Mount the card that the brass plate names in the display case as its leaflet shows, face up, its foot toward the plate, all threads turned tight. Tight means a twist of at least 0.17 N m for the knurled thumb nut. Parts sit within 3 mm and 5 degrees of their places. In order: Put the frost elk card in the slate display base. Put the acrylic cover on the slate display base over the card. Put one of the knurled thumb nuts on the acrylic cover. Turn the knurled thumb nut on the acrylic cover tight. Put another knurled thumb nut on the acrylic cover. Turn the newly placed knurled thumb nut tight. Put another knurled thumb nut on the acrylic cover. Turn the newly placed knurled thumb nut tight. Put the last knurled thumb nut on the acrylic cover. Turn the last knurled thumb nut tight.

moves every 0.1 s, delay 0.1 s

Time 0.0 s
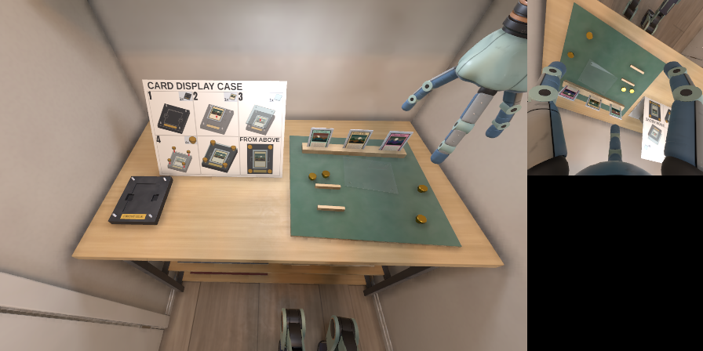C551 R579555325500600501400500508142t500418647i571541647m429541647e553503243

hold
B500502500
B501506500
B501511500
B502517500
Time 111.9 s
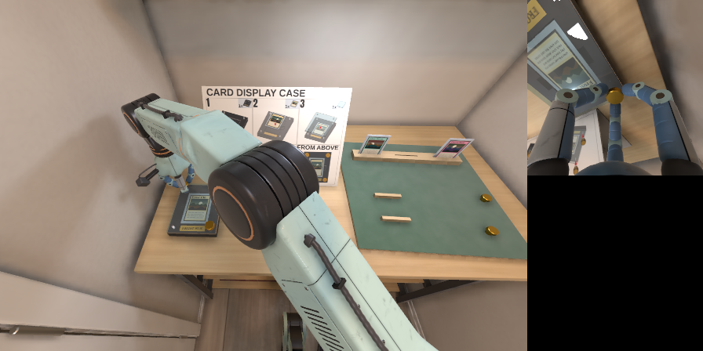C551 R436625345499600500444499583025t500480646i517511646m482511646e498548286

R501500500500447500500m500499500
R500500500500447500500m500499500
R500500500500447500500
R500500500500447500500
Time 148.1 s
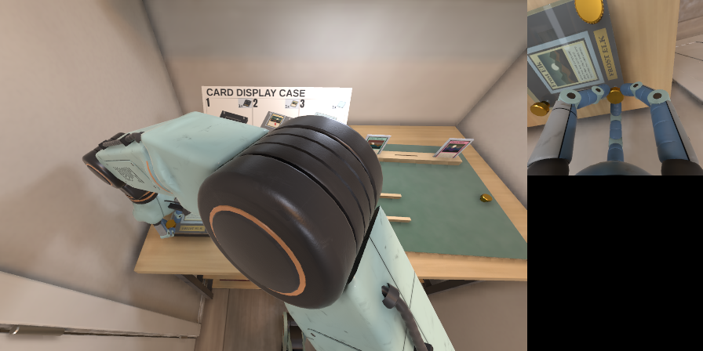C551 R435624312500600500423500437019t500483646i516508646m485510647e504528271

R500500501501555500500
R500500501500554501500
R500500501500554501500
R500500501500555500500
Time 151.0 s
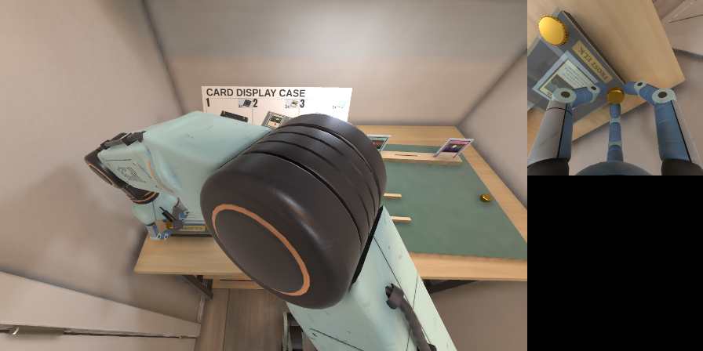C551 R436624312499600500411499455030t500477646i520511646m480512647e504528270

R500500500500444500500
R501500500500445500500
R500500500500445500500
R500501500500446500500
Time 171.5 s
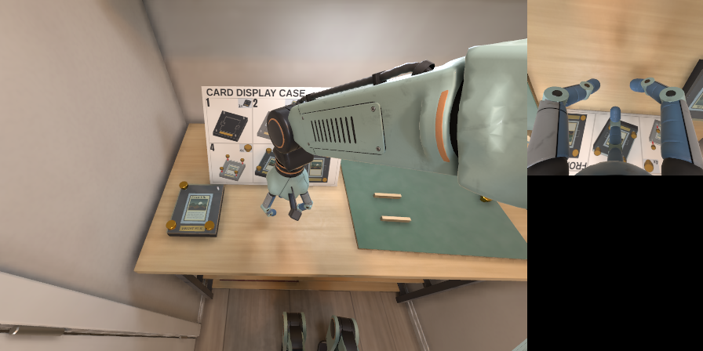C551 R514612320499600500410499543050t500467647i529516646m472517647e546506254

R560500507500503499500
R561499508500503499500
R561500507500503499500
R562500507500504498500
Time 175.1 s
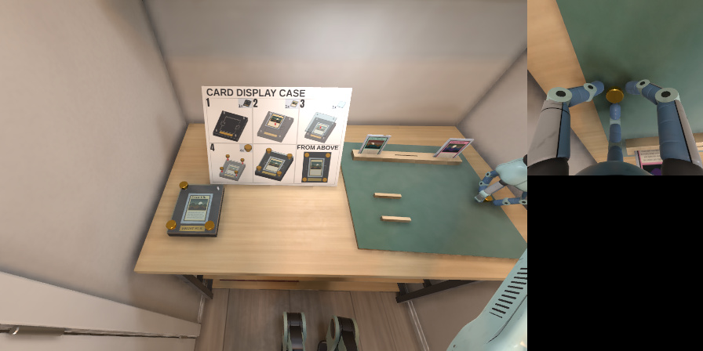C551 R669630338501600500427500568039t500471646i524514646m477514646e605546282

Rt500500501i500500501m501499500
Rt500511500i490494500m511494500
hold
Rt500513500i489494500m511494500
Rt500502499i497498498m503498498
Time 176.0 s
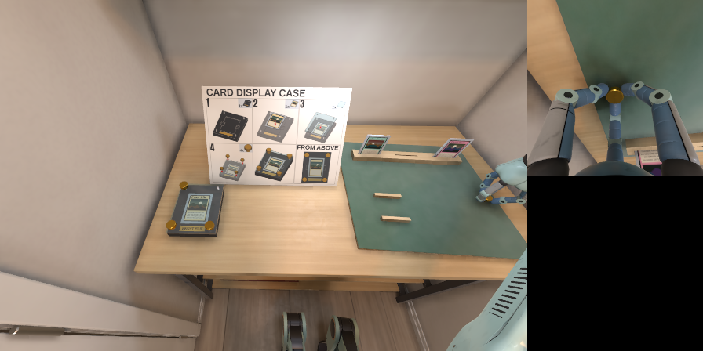C551 R669630338501600500427500568020t500481646i516509646m485508646e605546282

R500495500i490494495
R500487500
R494476500500495500500i490493495
R484466500500488500500
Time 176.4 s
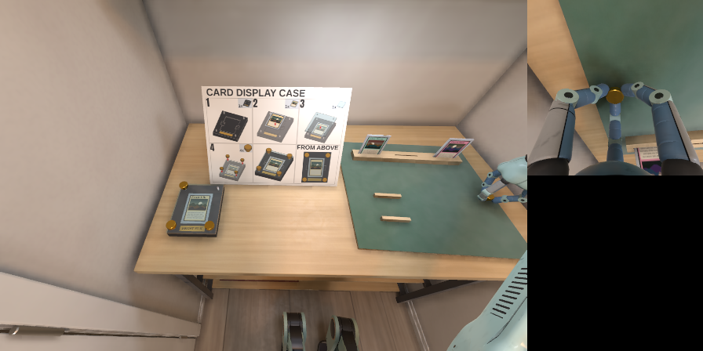C551 R669628338501600500427500568020t500481646i516509645m486508645e605546282

R467472501500482501500
R451487502499479501500
R442496502499477500500
R440498502500477500500
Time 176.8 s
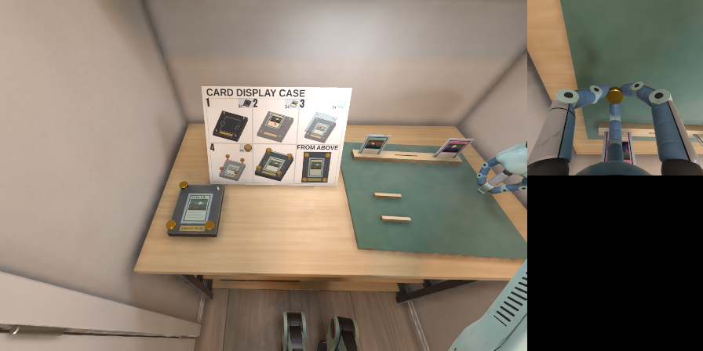C551 R655617339500600500412500548020t500481646i516509645m486508645e595534280

R439499502500477501500
R440499502499477501500
R439499502499476501500
R440499502500477501500
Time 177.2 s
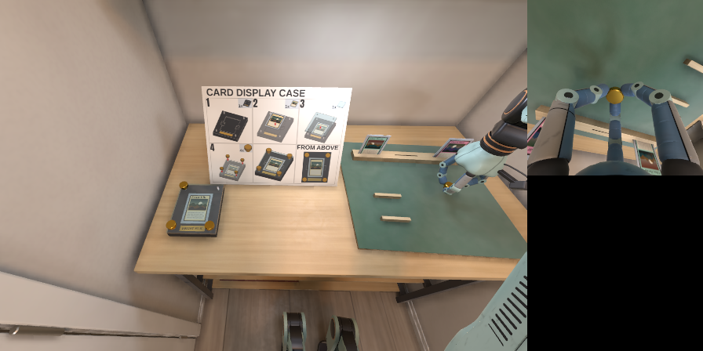C551 R628617339501600500401501514020t500481646i516509645m486508645e579522276

R440499502500477501500
R441499502500477500500
R440499502500477500500m509495496
R440499502499477501500
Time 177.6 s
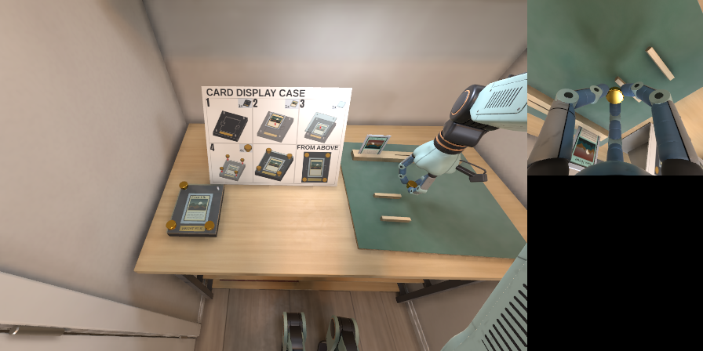C551 R601617340501600500403501478020t500481646i516509645m486508645e566515271

R439499502499477501500
R440500502500477501500
R440499502500477501500
R440500503500477501500
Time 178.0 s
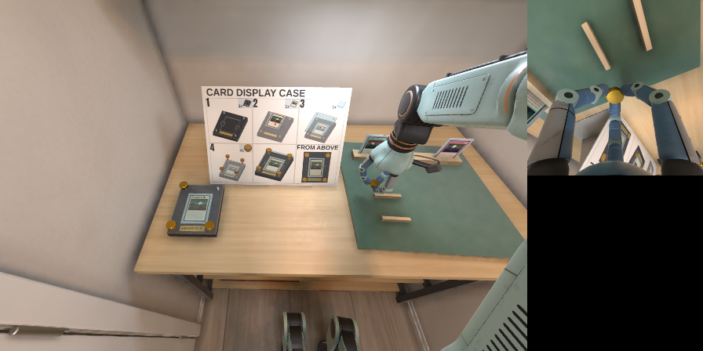C551 R575616341501600500416501445020t500481646i516509645m486508646e558511267

R440500503500477501500
R440500502500477501500
R439500502499477501500
R440500503499477501500
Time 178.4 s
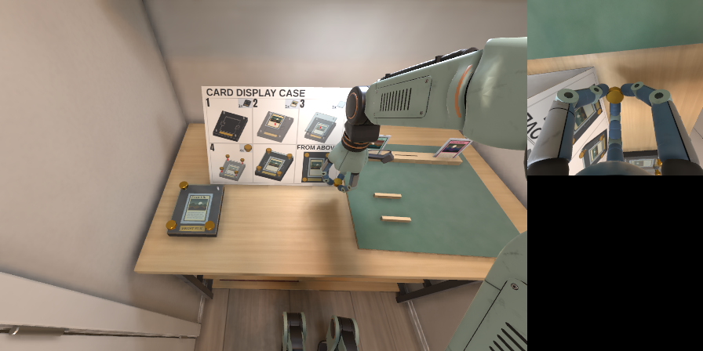C551 R548616342501600501441501419020t500481646i516509645m486508646e551511266

R440501503500477502500
R440501503500477502500
R440501503500477501500
R439501503500477501500
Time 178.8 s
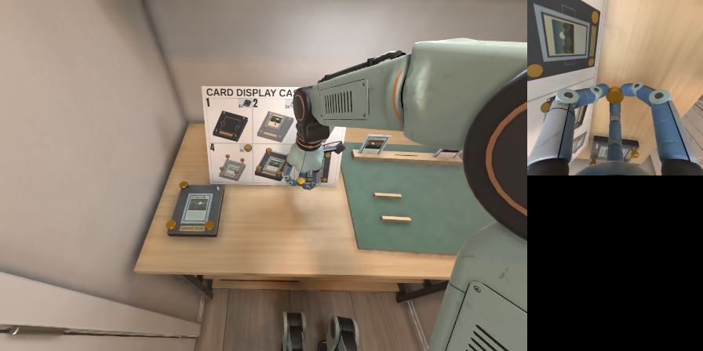C551 R521616342501600500473500404020t500481646i516509645m486508646e544513269

R441501503500477501500
R440501502500477501500
R440501502500478501500
R439502503500477501500
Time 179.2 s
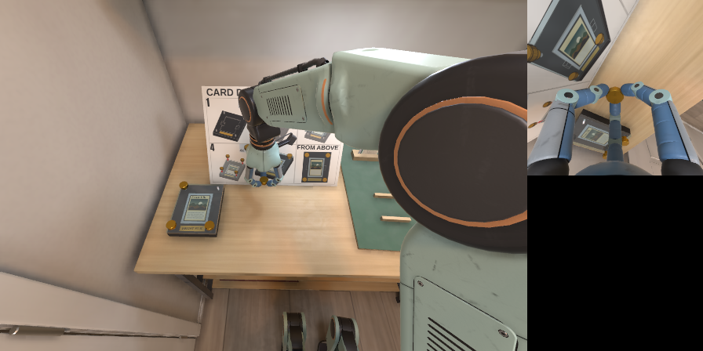C551 R494617343501600500508500400020t500481646i516509645m486508646e533518275

R441504503500477501500
R445507503500478501500
R459510502500483501500t500509496i491492495
R475513501500489501500
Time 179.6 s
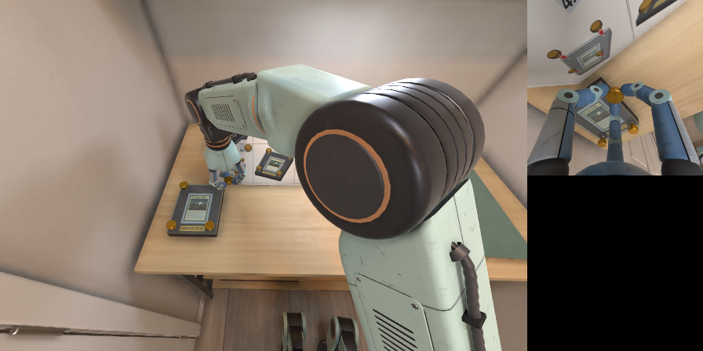C551 R469618344501600500542500409020t500481646i516509645m486508646e520527280

R489510501501494501500
R497504500
hold
hold
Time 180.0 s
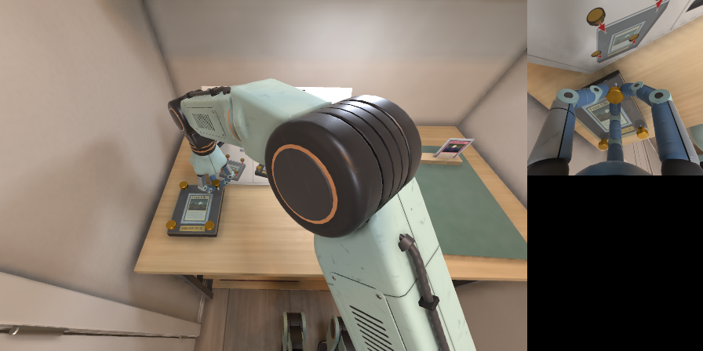C551 R461622344500600501552501415020t500481646i516508645m486508646e515530282

hold
R500502500
R500504501499500500500
R501505501
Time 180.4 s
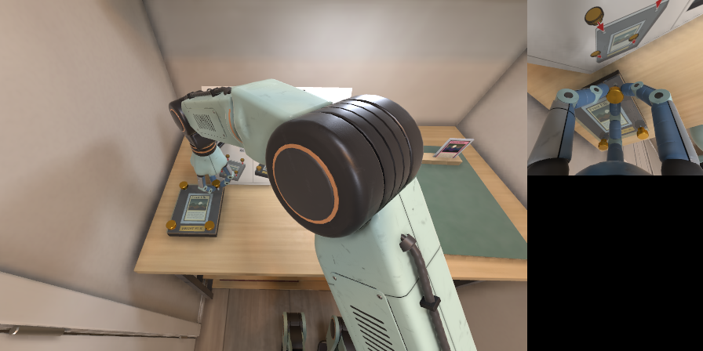C551 R461623344500600501552501414020t500481646i516508645m486508646e515530282

R501506500
hold
R500501500
hold
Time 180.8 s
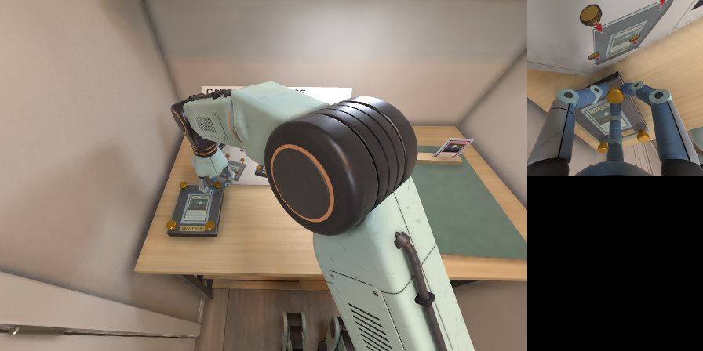C551 R462625344500600500552500414020t500481645i516509646m486508646e515531283

R500501500
hold
R500501500500501500500
R500501500500503500500
R500501500500517500500
R500501500500538500500i490494495
R500501500501551500500
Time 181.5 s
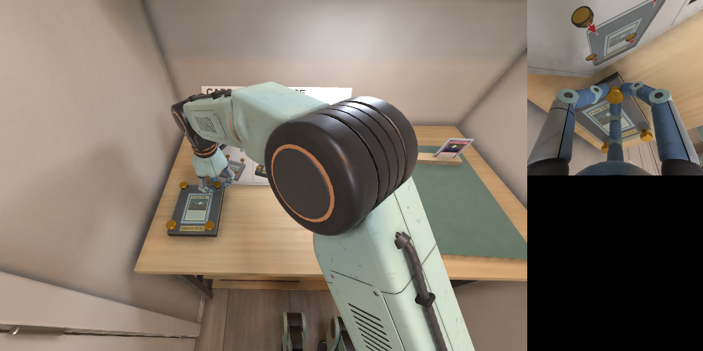C551 R462625344500600500542500409020t500481645i517508646m486509646e515531283

R500501500501555500500
R500501500500556500500
R501501500500555500500
R501501500500555500500
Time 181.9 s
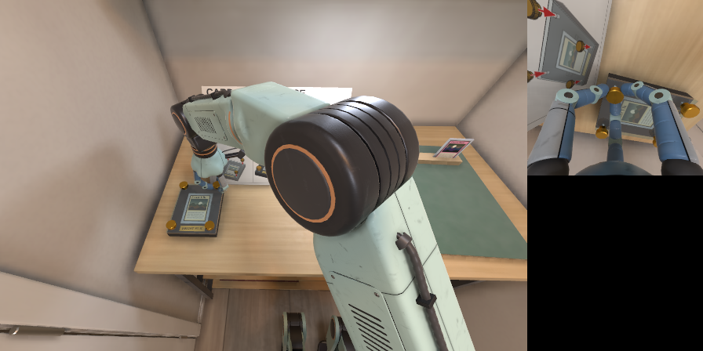C551 R462625344500600501463501407020t500481645i516508645m486509646e515531283

R500501499500556500500
R500501499500556500500
R500501499500554500500
R500501499500555500500
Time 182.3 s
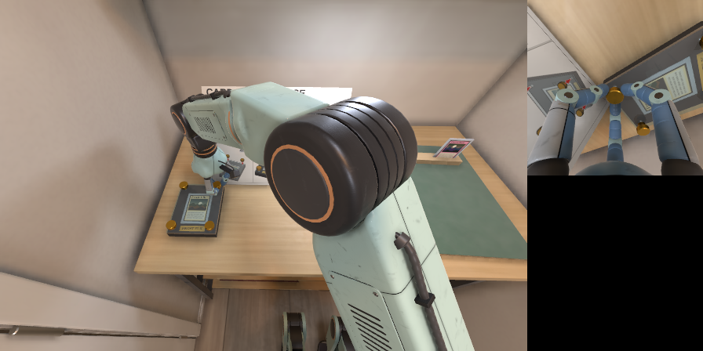C551 R462625345500600501406500466020t500481645i516509645m486509646e515531283

R500501499500555500500m508493495
R500501498500556501500
R500501498500555501500
R500501499500555500500
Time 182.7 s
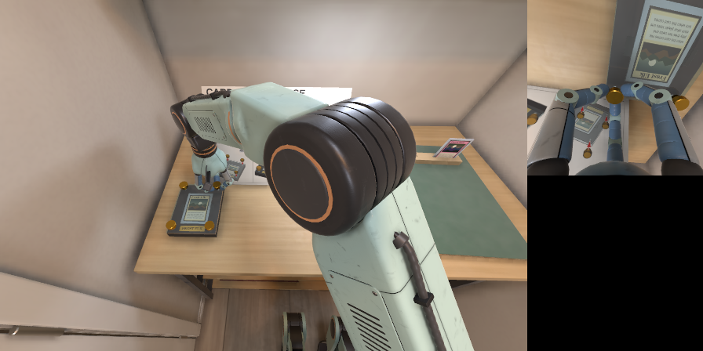C551 R462625345500600501412499547020t500481645i516509645m485508646e515531283

R500501499500556500500
R499501499500556500500
R499501499500555501500
R499501499500555501500
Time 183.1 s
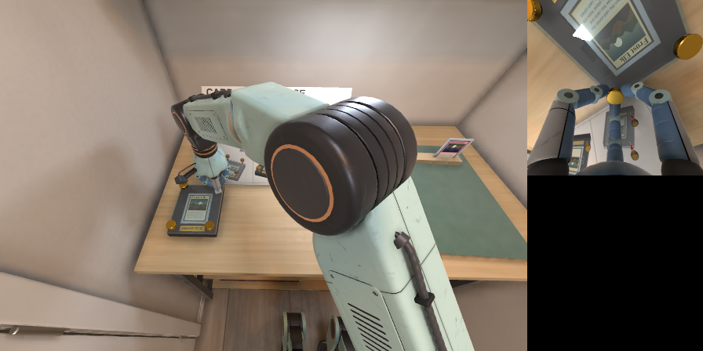C551 R462625345500600501476499597020t500482645i515509645m485508646e515531283

R499501499500556500500
R499501499500556500500
R499501499501554500500
R499501499501555500500
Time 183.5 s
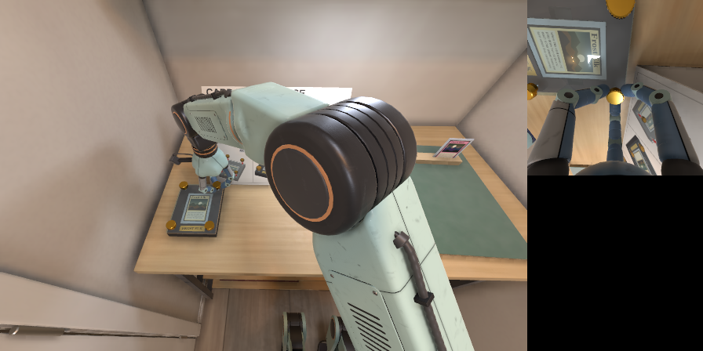C551 R462625345500600500557500582020t500482645i515509645m485509646e515531283

R499501499500555500500m510494496
R499501500500555500500
R499501500500555500500
R499501500501555500500
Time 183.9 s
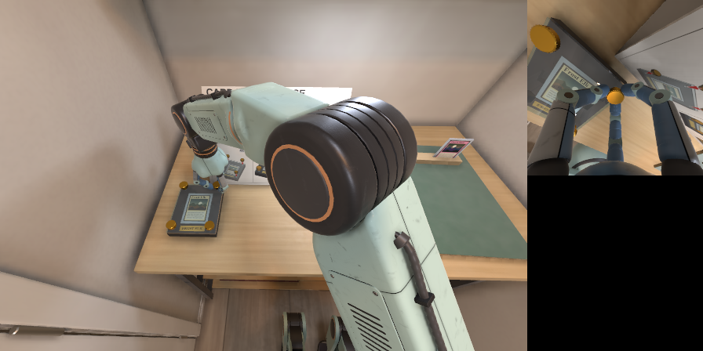C551 R462625344500600500599500513020t500482645i516509645m486509646e515531283

R499501500501555500500
R500501500500540500500
R500501500500518500500
hold
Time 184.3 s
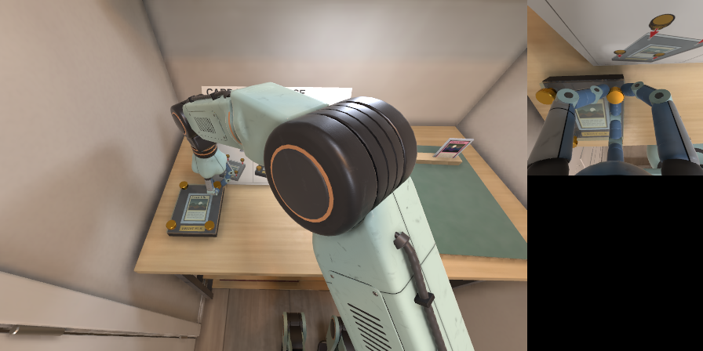C551 R462625344500600500581500442020t500482645i516509646m486509646e515531283

hold
R500501500500498500500t500506498i493495497m506495497
R500501501500493500500t500502499i498499499m502499499
R500501501500474500500t500499500i501501500m499501500
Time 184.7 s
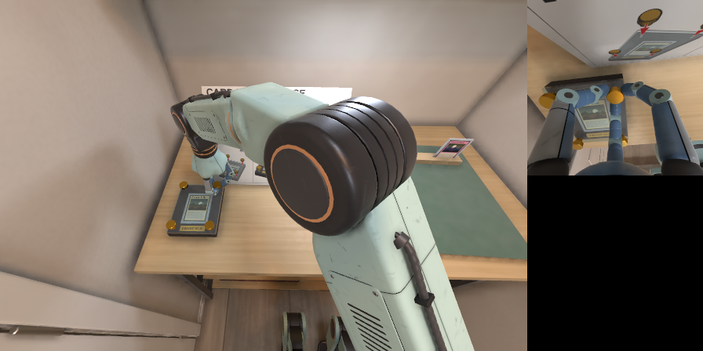C551 R462625344500600501579500439020t500482645i516509646m486509646e515531283

R500501501500455500500t500497500i503501500m498502500
R500501501500445500500
R500500500499444500500
R500500500499444500500t500501500i500499500
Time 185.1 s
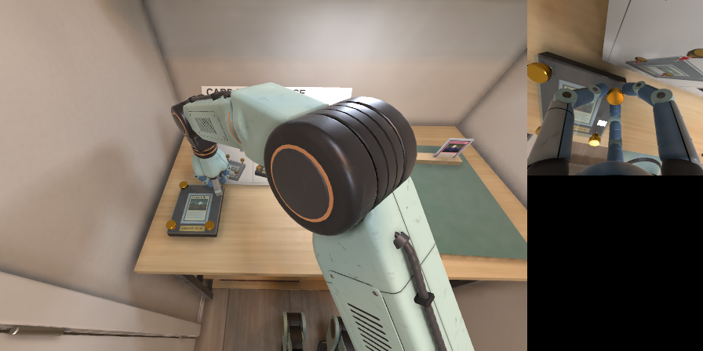C551 R462625345500600501600500492025t500479646i519510646m483510646e515531283

R499500500500445500500i499500500
R500500500500445500500
R500499500499445500500
R500499501499445500500
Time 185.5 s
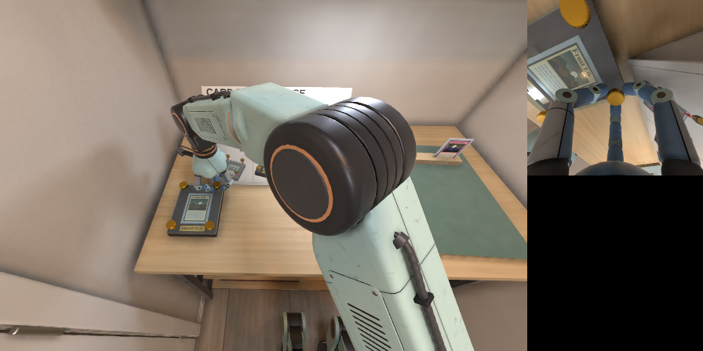C551 R462625344500600501572499570025t500480645i518510646m483511646e515531283

R500500500499445500500
R500500500500445500500
R500500500500445500500
R500500500499445500500
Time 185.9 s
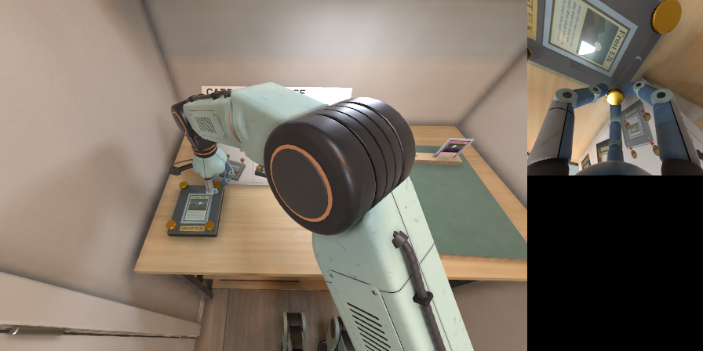C551 R462625345500600500496499600025t500480646i518510646m483511646e515531283

R500500500499445500500
R500500500500445500500
R500500500500445500500
R499500500500445500500
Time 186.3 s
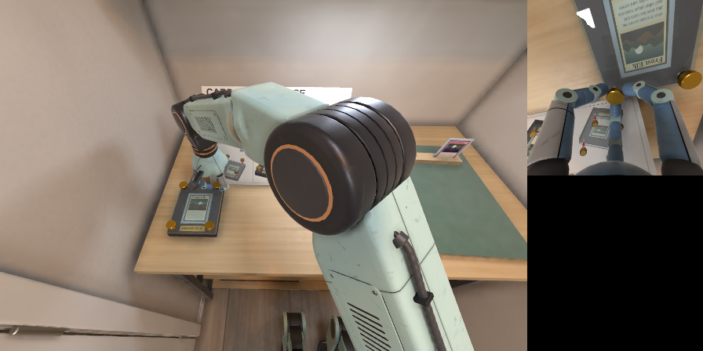C551 R462625345500600500423500563025t500480646i518510646m483511646e515531283

R499500500500445500500
R500499500500445499500
R500499500500445499500
R500500500499445500500
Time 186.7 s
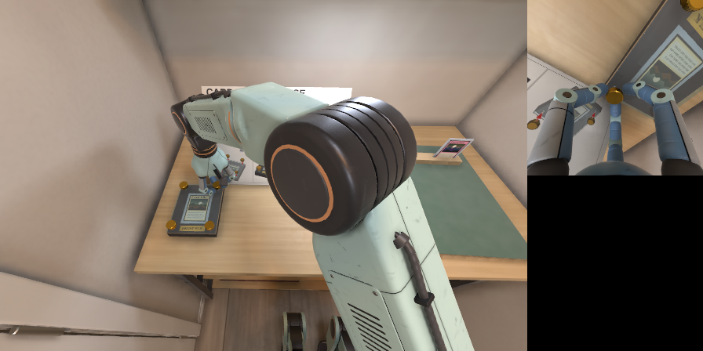C551 R462625345500600501401500484025t500479646i518510646m483511646e515531283

R500500500499445500500
R500500500500445500500
R500500500500445500500
R500500500500444500500
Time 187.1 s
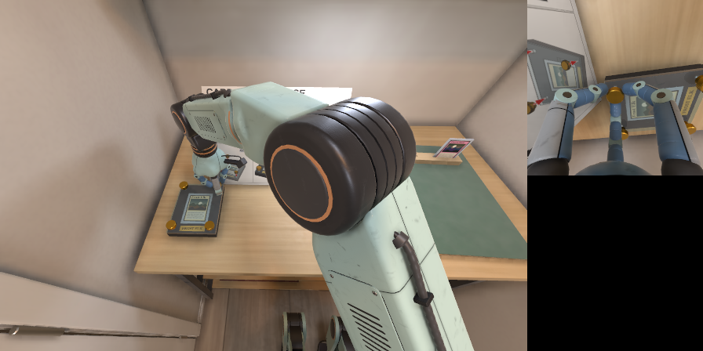C551 R462625345500600501445500416025t500480646i518510646m483511646e515531283

R500500500500444500500
R500500500500445500500i501500500m499500500
R500500500500449500500
R500500500500468500500
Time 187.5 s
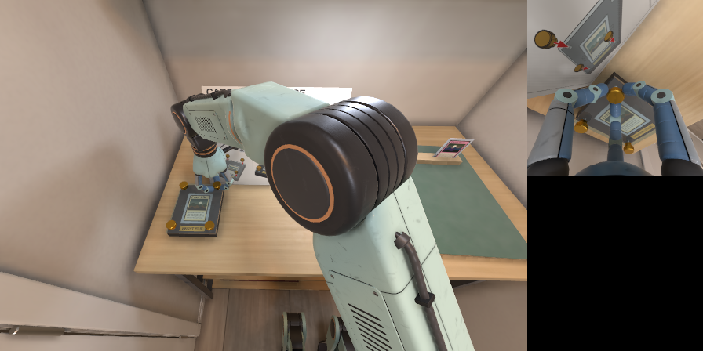C551 R462625345500600501526501404025t500480646i518510646m483511646e515531283

R500499500500489500500t500499500m498501500
Rt500498500i501501500
R500500500t500498501i501501501
Rt500504501i496498501m503497500
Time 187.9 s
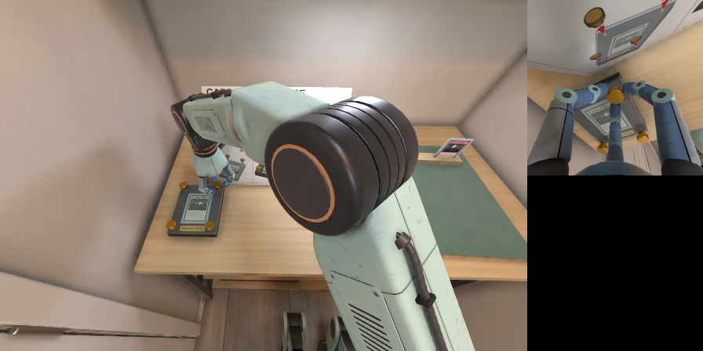C551 R462624345500600501553501415028t500478646i519511646m481512646e515531283

R500500500500502500500t500507501i494497501m506496501
R500500500500507500500t500503499i495498498m505497498
R500500500500525500500t500505497i491495495m509495496
R500501500500545500500t500505496
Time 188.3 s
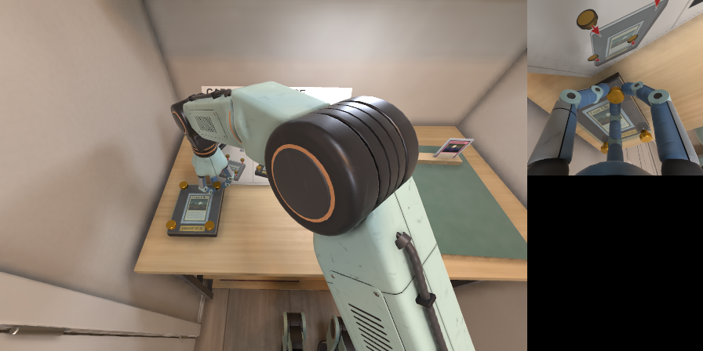C551 R462624345500600501544501410022t500481647i517509647m484510647e515531283

R500500500500554500500t500506497i491496496
R500499500500555500500t500506497i490496495m508494495
R500500500500556500500t500507497i489496495m509493495
R500500500500556500500t500508497i488496495m510493495
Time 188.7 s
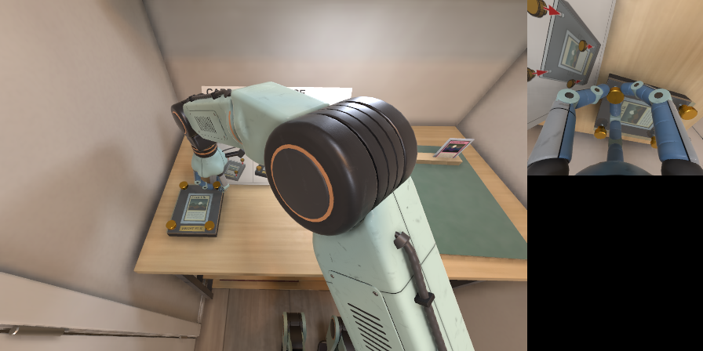C551 R462625345500600501465500406020t500482646i517508646m485509646e515531283

R500499500500555500500
R500499500500555500500
R500500499500555500500
R500500499500555500500
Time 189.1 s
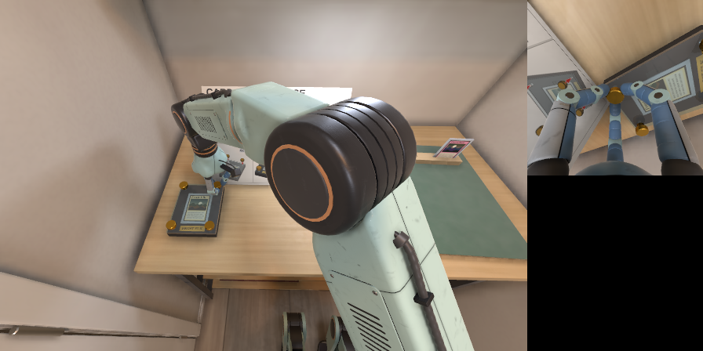C551 R462625345500600500407500463020t500482646i516508646m485509646e515531283

R499500500500555500500
R499500500501555500500
R500500500501556500500
R500500500500554500500
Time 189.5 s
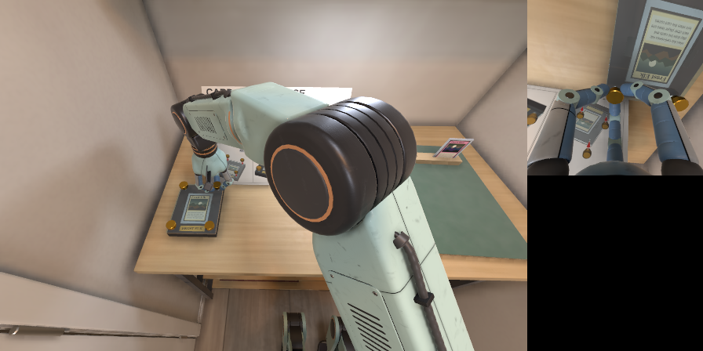C551 R462625345500600501411500545020t500482646i516508646m484508646e515531283

R499500500500555500500
R499500500501555500500
R499500500501555501500
R499500500500555501500
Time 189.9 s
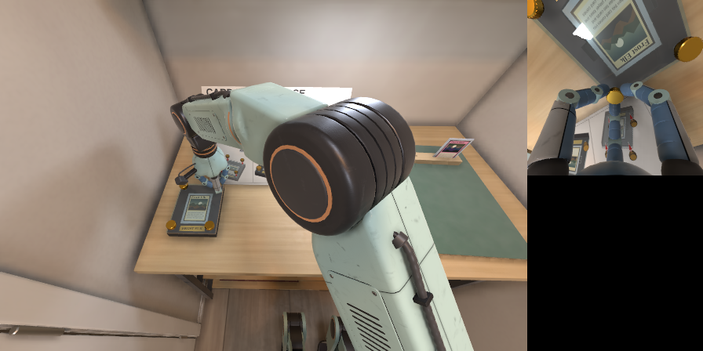C551 R462625345500600501474499596020t500482646i516508646m484508646e515531283

R500500500500556500500i490496495m511493494
R499500500501555500500
R499500500501555500500
R500500500500555500500
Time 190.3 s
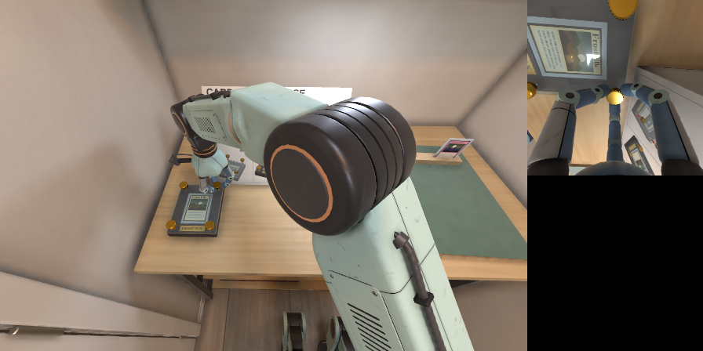C551 R462625345500600501554499584020t500482646i516509646m484508646e515531283

R500500500500556500500
R500500500501556500500
R500500500501555500500
R499500500501554500500
